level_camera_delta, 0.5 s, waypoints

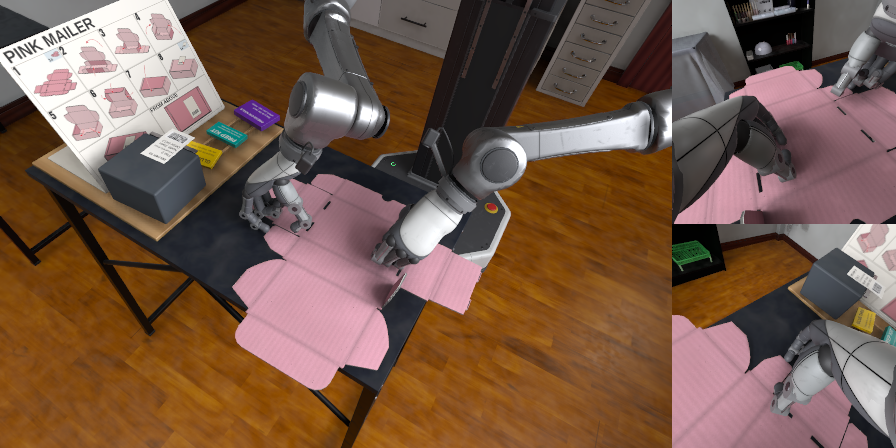R -57 557 433, 23 93 -28, -94 29 18, 23, tips 15 23 122, 17 78 124, 7 47 80, -11 44 71. L 116 566 414, -33 90 28, 52 -7 85, 2, tips 17 -35 118, 20 -60 119, 7 -47 76, -11 -44 68. Base. Camera 1308, 5 78 63, 100 -7 0

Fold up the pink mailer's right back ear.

R507494495500500500499t500500500i500499500m500500499r500499500 L502517501500500500509t499504504i498490505m500500502r500500502 B500500500
